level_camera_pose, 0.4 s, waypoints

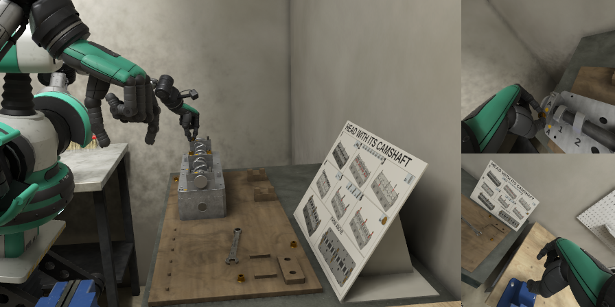R -151 126 590, 0 100 0, 100 0 7, 30, tips 15 16 125, 15 78 126, 6 44 74, -10 40 66, -22 39 59. L -152 331 1503, 2 100 4, -50 5 -87, 2, tips 15 -33 124, 16 -57 125, 6 -44 69, -10 -40 62, -21 -39 55. Base. Camera 1341, -1 26 97, 100 5 0
R462531398500600500600500507030t500500500i500500500m500500500r500500500l500500500 L462583626502600504450505413002t500500500i500500500m500500500r500500500l500500500 B500500500

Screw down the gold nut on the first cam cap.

R462531397500600500600500507030 L462583625505600501406505467000t501491497i502511496m500500496r500500497l500500497
